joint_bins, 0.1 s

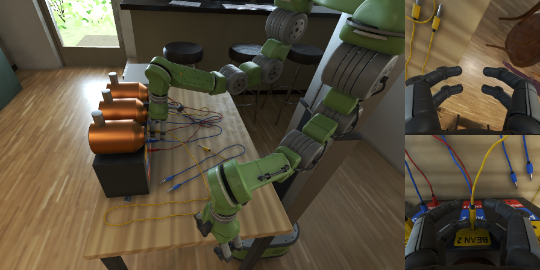R joints -21 15 56 41 128 134 60, 581 -12 133, 11 0 -99, -1 100 0, 37, tips 18 -25 142, 18 29 144, -18 11 133, -18 -12 133. L joints 31 -21 77 57 120 148 28, 418 401 100, 0 0 -100, -49 87 0, 34, tips 18 25 131, 18 -25 131, -18 -25 130, -18 25 131. Torso joints 702. Base. Camera 519 620 672, -14 -74 -66, -99 13 6

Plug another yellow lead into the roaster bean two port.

128 130 126 127 129 127 128 75 128 128 128 128 128 128 128 128 128 128 128 128 128 128 128 128 128 128 128 67 128 128 128 128 128 128 128 128 128 128 128 128 128 128 128 128
